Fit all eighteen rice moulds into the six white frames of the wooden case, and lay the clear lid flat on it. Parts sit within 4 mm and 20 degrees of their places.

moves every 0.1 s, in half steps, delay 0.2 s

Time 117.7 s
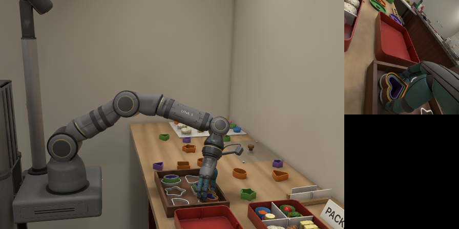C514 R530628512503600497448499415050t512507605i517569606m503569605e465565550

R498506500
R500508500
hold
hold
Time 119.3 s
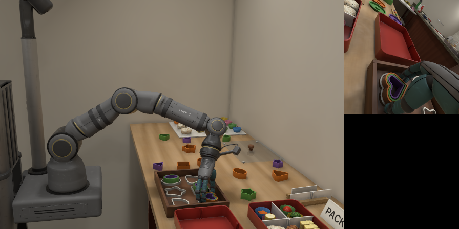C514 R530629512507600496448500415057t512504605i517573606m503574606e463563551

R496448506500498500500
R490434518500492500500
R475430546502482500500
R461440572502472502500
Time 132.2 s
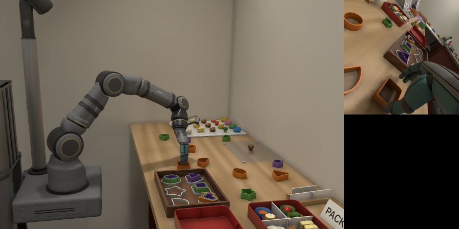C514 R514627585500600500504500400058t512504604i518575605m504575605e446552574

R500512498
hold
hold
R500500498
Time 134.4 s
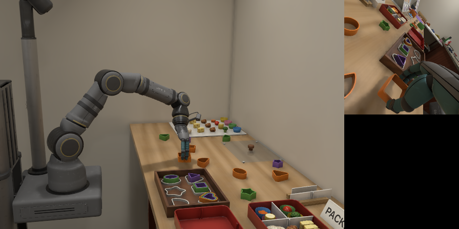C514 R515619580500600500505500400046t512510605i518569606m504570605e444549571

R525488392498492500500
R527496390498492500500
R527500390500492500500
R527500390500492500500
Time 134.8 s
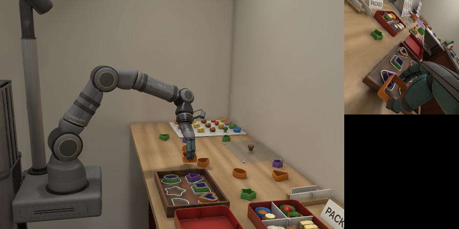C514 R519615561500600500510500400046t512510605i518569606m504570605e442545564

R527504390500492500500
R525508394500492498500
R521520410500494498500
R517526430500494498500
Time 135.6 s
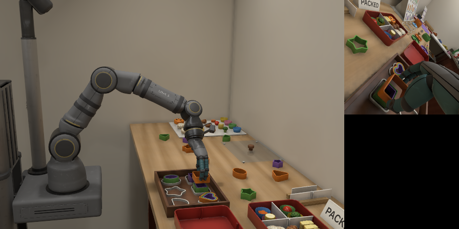C514 R526620531500600500518500402046t512510605i518569606m504570605e445546557

hold
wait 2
R500502500
R498508500500498500500
R498510500
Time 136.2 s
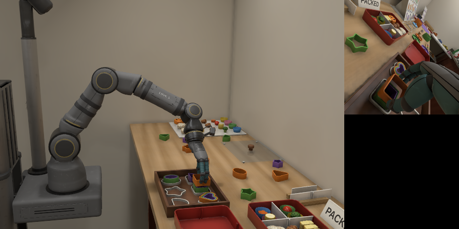C514 R526622531500600500518500402046t512510605i518569606m504570605e446546557

R498510500
R500510500
R500512500
R502512500
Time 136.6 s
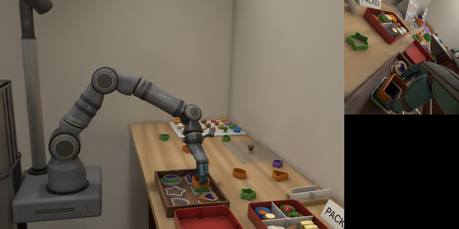C514 R526624531500600500519500402046t512510605i518569606m504570605e446546557

R502512498
R502512498
R500514498
R500514500
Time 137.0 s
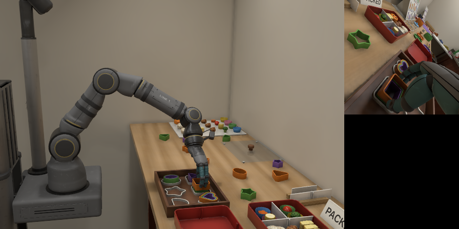C514 R526626531500600500519500402046t512510605i518569606m504570605e447547557

R500512500
R500510500
R500510500
hold
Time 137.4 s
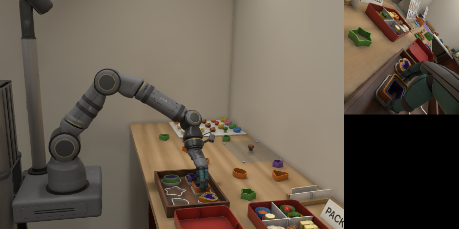C514 R526628531500600500519500402046t512510605i518569606m504570605e448547557

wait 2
Rt500504500i499497500m500498500
Rt500501500i500499500m500499500
Rt500499500i500501500m500501500
Rt500499500m500502500
Rt500498500i500502500m500502500
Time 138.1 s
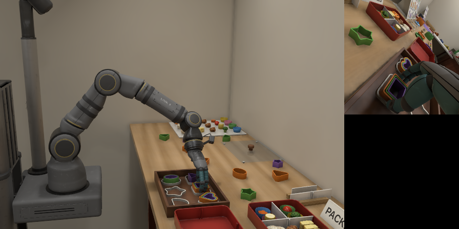C514 R526629531500600500519500402048t512509605i518569606m504570605e448548557

Rt500498500i500503500m500503500
Rt500494500i500506500m500506500
Rt500494500
hold
hold
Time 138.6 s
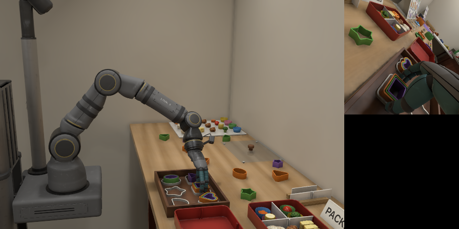C514 R526629531500600500519500402057t512505605i518575606m504575606e448548558

R500498498
R500488498
R502474500
R508454506500496500500
R516442514500488500500
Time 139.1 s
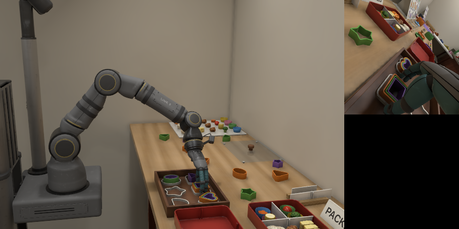C514 R526629531500600500519500402062t512502605i518576606m504577605e448548557

R530448528500476500500
R542464541500466500500
R551482547500460500500
R553492549500458500500
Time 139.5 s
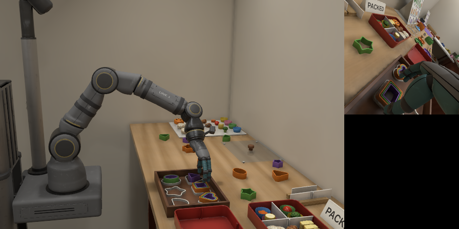C514 R529620533500600500525500403062t512502605i518576606m504577605e446546557

R553498549500458500500
R553500551500456500500e520514494
R553500551500456500500
R553500549502458500500
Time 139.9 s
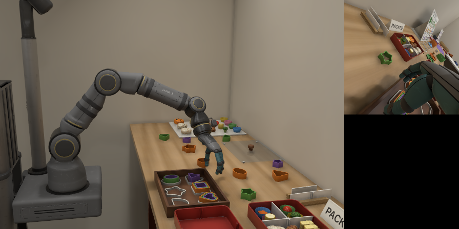C514 R538618542500600500549500413062t512502605i518576606m504577605e448548558

R553500549502458500500
R553500549500458498500
R551500549500458498500
R551500549500458498500
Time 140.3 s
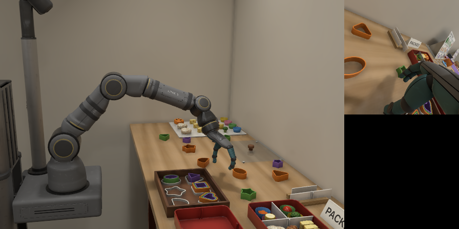C514 R548618552499600500571501430062t512502605i518576606m504577605e453551557

R551502549502456500500
R551506547500458500500
R546516541500464500500
R538524534500470498500
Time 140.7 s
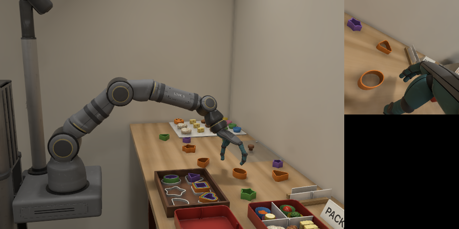C514 R559618562499600500589500455062t512502605i518576606m504577605e460558556

R524528522502480498500
R512526512
R504518504
hold
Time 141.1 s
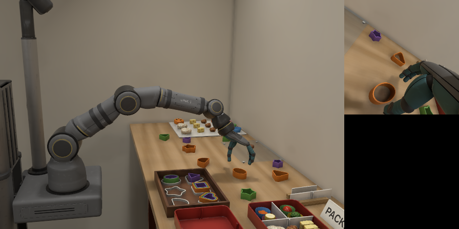C514 R565622567500600500596500470062t512502605i518576606m504577605e463563556

R500502498500500500500
R500498498
hold
R500500500
R500508500
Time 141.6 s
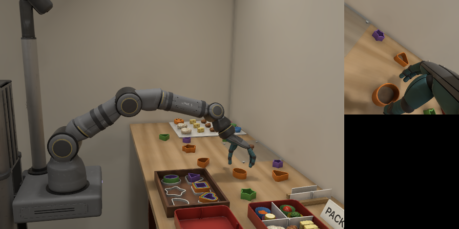C514 R566624568500600500596500472062t512502605i518576606m504577605e464564556

R500520500
R500530498
R500534498
R498530498
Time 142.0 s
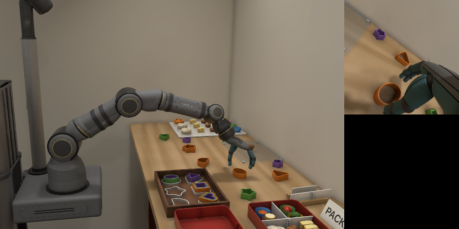C514 R566626568500600500596500472062t512502605i518576606m504577605e464565556

R498522500
R500512498
hold
hold
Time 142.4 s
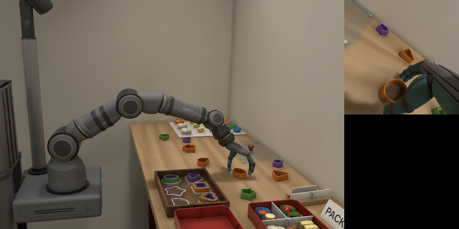C514 R566631568500600500596500472062t512502605i518576606m504577605e465566557

hold
Rt500501500i500499500m500497500
Rt500503500i500497500m500495500
hold
Rt500503500i500496500m500495500
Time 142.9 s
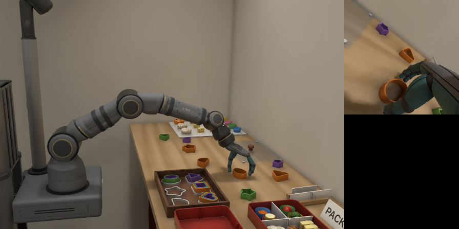C514 R566632568500600500596500472059t512503605i518575606m504574605e465566557

Rt500503500i500496500m500495500
Rt500503500i500496500m500495500
Rt500503500i500496500m500495500
Rt500499500i500496500m500499500
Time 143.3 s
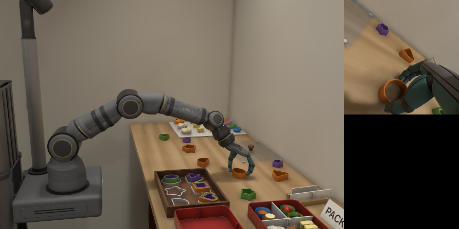C514 R566632568500600500596500472051t512506605i518571606m504569606e465566557

Ri500496500
Ri500495500m500501500
R500500500t500499500i500495500
Ri500494500
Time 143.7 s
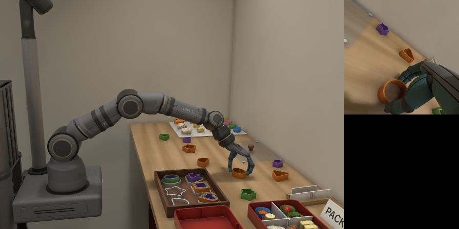C514 R566632568500600500596500472050t512505605i518566606m504569606e465566557

Rt500504500i500498499m500498499
Rt501508500i500498499m500497499
R500498498
R500486498i500496500m500498500
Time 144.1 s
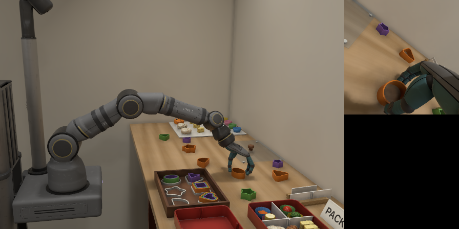C514 R566632568500600500596500472049t512504605i518563605m504568605e465566557

R498472498m500497500
R496448498500498500500t500506500
R490430496500494500500
R468424490500482500500
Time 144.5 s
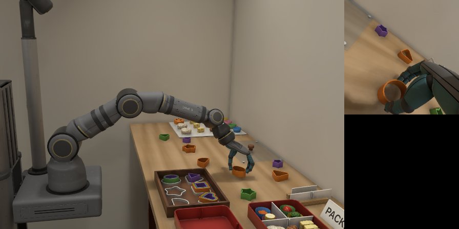C514 R566629568500600500596500472047t513506605i518564606m504567605e465566557

R444432481500470500500
R426454475500460500500
R420476473500456500500
R420494473500454502500
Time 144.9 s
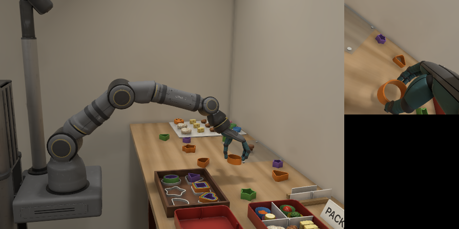C514 R559616566500600500599499484047t513506605i518564606m504567605e459557553

R420500473500454502500
R420500475500454502500
R418500475500456502500
R420500473502456502500
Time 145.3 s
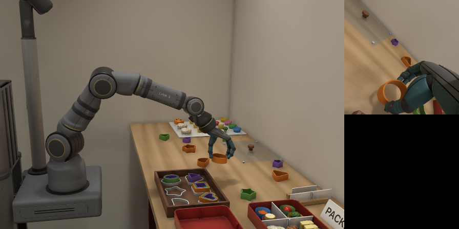C514 R544615561501600500599500513047t513506605i518564606m504567605e446546543

R420500473502454502500e443484451
R420500473502454500500e445488453
R420500473500454500500
R422500471500454500500
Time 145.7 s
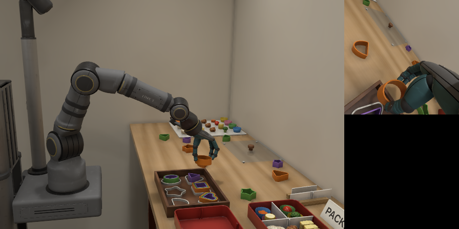C514 R529615556500600500591500541047t513506605i518564606m504567605e435541535

R424500471502454502500
R426502471502454502500
R428506473502456502500
R432518477502462502500
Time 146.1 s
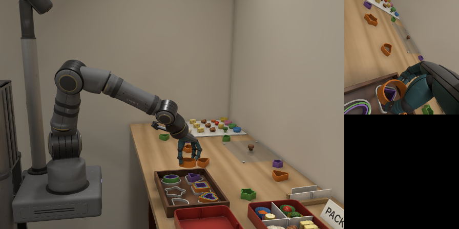C514 R513615551501600499574500568047t513506605i518564606m504567605e423540528

R440528483502470502500
R460532490500480502500
R478528496
R494518500500496500500
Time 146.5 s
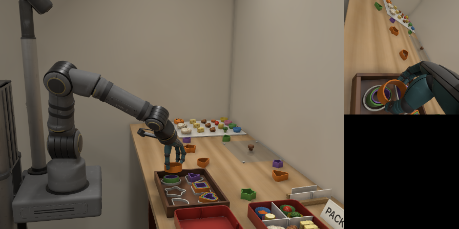C514 R502619548500600500558500581047t513506605i518564606m504567605e418541524

hold
hold
hold
hold
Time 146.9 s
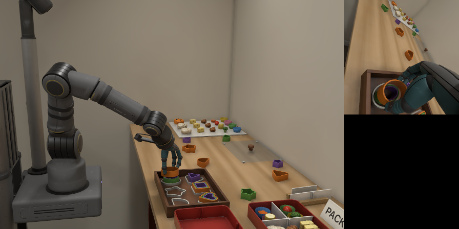C514 R501622548500600500557500582047t513506605i518564606m504567605e418541522

R504502502500494502500
R506504504502490502500
R508508504502488502500t499506500
R506510502
R504510500
R500512500
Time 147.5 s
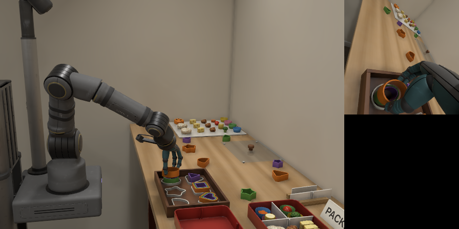C514 R502622548499600501553500585047t513506605i518564606m504567605e420543520

R500512500
R500514500
R500512500
R500512500
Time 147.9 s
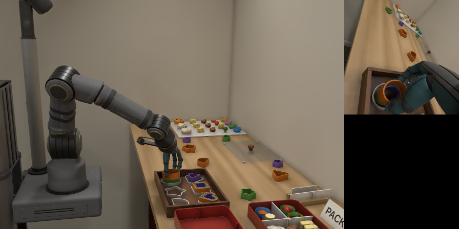C514 R502625548499600501552500586047t512506605i518564606m504567605e421544519

R502512500500502500500
R502514498
R502512498
R500510500
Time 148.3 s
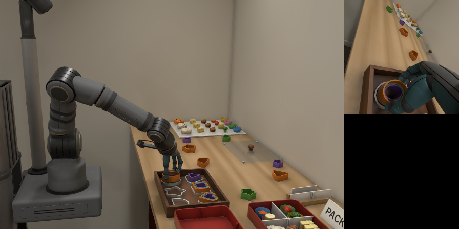C514 R502627548499600501552500585047t512506605i518564606m504567605e422544518

R500508500
hold
hold
hold
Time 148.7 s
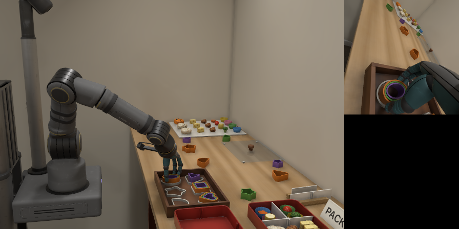C514 R502629548499600501553500585047t512506605i518564606m504567605e423545517

Rt500505500
Rt500502500i500499500m500499500
Rt500499500i500501500m500501500
Rt500499500i500501500
Rt500498500i500502500m500502500
Rt500497500i500502500m500503500
Ri500502500
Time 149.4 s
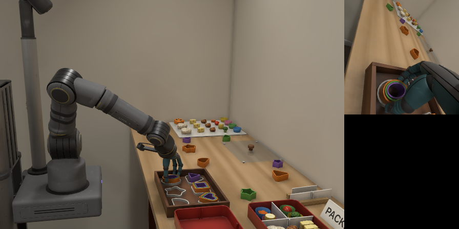C514 R502629548499600501553500585050t512504605i518565606m504568605e423545517

Rt500499500i500506500m500504500
Rt500502500i500506500
R502490500t500504500
R502476502
R506454510
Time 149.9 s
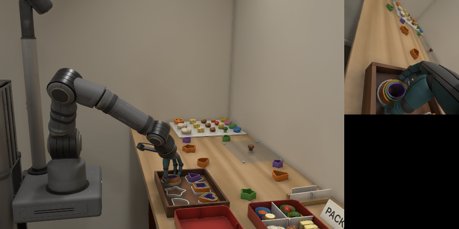C514 R502629548499600501553500585056t512503605i518571606m503573605e423545517

R512440522
R523442552500504500500i499500500
R533454582500506500500
R537472608500510500500
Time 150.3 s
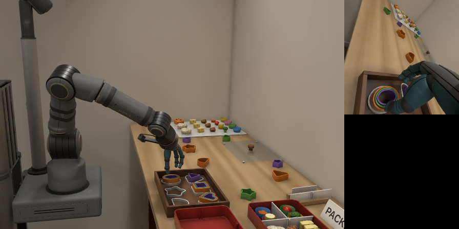C514 R503621551499600501553500585054t512506605i518572606m503573605e421543520

R531486618500510500500
R519496622500510498500
R507500624500508498500
R495500624500508498500
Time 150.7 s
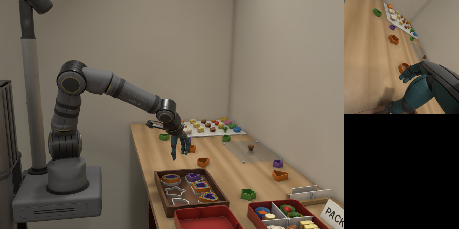C514 R509616570499600500558500582054t512506605i517572606m503573605e426540529

R487500624500508500500
R477500622500510500500
R469500620502510500500
R461498618502510500500
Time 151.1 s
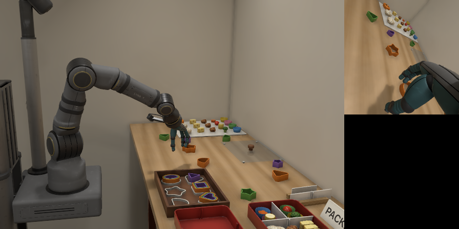C514 R508616593499600500562501579054t512506605i517572606m503573605e429539538

R457498617502510500500
R459498620500510498500
R465500622500510498500
R475500624500510500500
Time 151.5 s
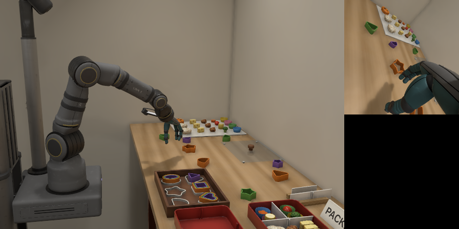C514 R500616618499600500568500574054t512506605i517572606m503573605e430538551

R480500626502510500500
R486500626502510500500
R486498626502510500500
R488500626500510500500
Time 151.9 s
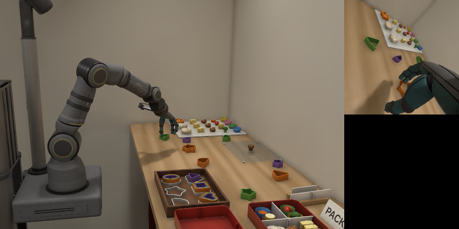C514 R497616638500600500572500570054t512506605i517572606m503573605e434540559

R488500626500510498500
R491504624500510498500
R491510620502510500500
R493522602502508500500
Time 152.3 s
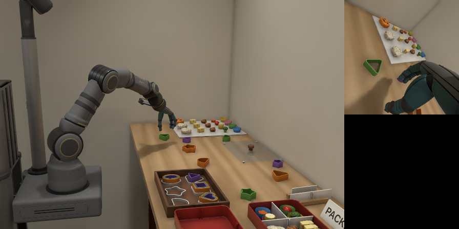C514 R495616664500600499576501564054t512506605i517572606m503573605e442550578

R493532580502506500500
R495534548
R498530524
R500518506
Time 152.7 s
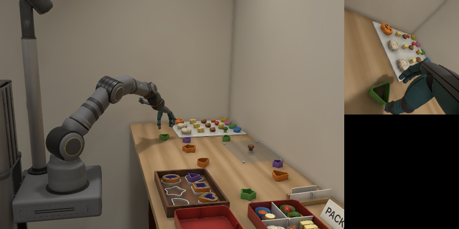C514 R494622680500600499579501561054t512506605i517572606m503573605e443562591

hold
hold
hold
R502508498
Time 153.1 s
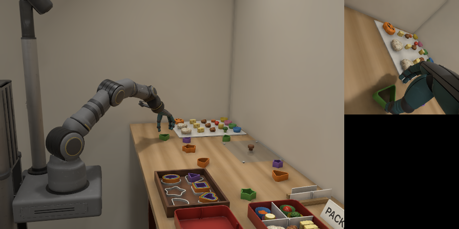C514 R494624681500600500579500561054t512506605i517572606m503573605e443563592

R502518498500502500500
R502530498
R500534498e508512504
R500530498
R502522498
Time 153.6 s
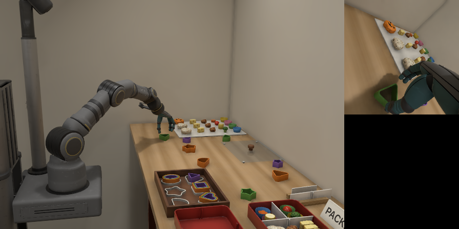C514 R494628681500600500580500560054t512506605i517572606m503573605e444565593

R502512498
hold
hold
hold
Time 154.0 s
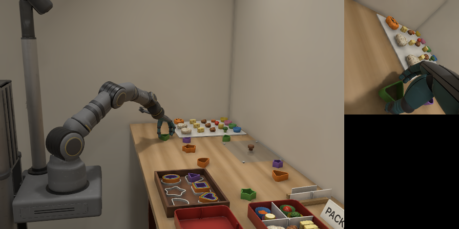C514 R494632681500600500580500560054t512506605i517572606m503573605e445566593

Rt500502500i500499500m500497500
Rt500504500i500497500m500495500
Rt500504500m500495500
Rt500504500i500496500m500495500
Rt500504500i500496500m500495500
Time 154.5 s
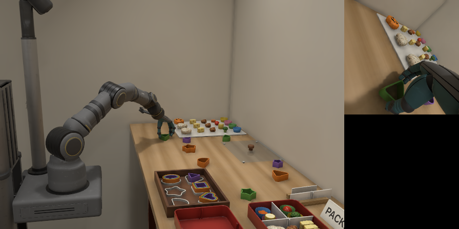C514 R494632681500600500580500560048t512509605i517570606m504569605e445566593

Rt500504500i500496500m500495500
Rt500504500i500495500m500495500
Rt500501500i500499500m500499500
Rt501506499i500497499m500499499
hold
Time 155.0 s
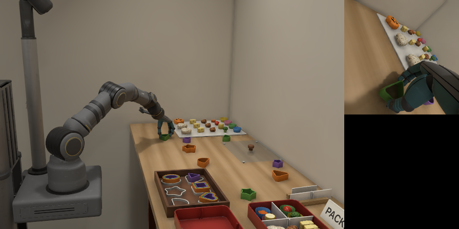C514 R494632681500600500580500560041t512511605i517566606m503564606e445566593

R500496498t500507499i500496499m500497499
R500486498
R500472498i500496500
R500450496
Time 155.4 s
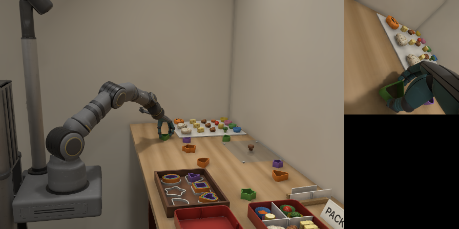C514 R494631681500600500580500560040t513512604i518566605m503564605e445565593

R502432490500504500500t500504500i500497500
R508422470500516500500
R513426450500528500500
R515448432500538500500m500498500
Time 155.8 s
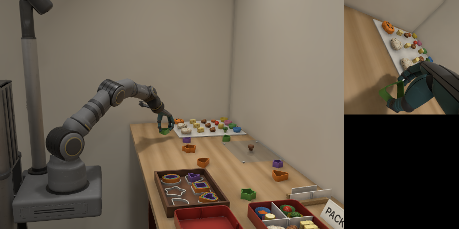C514 R494622680500600500581500559040t513512604i518566605m503564605e444563592

R515472424500542500500
R517490422500542500500
R517498422500542500500t500506500
R517500422498542500500
